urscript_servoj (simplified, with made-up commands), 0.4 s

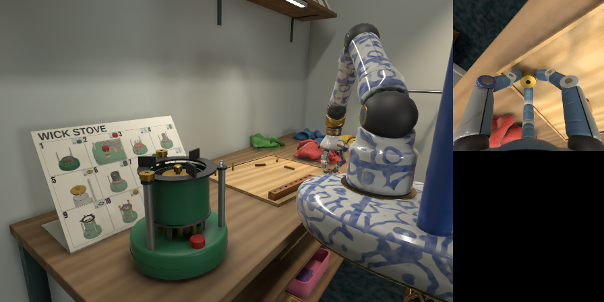R joints 60 49 0 93 1 38 -81, 315 -438 25, 1 0 -100, 94 35 1, 29, tips 0 -22 147, 20 11 147, -19 11 146. Torso joints 575. Base. Camera -51 717 394, 60 -76 -25, -78 -63 1
servoj([1.0514, 0.8542, 0.0020, 1.6252, 0.0165, 0.6567, -1.4203])
rq_move(204)
set_thumb([0.000, -0.022, 0.147])
set_index([0.020, 0.011, 0.147])
set_middle([-0.019, 0.011, 0.146])
set_torso([0.575])
set_base([0.000, 0.000, 0.0000])

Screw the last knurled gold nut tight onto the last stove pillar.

servoj([1.0503, 0.8557, 0.0024, 1.6249, 0.0166, 0.6534, -1.4189])
rq_move(237)
set_thumb([0.000, -0.017, 0.146])
set_index([0.016, 0.009, 0.146])
set_middle([-0.015, 0.009, 0.146])
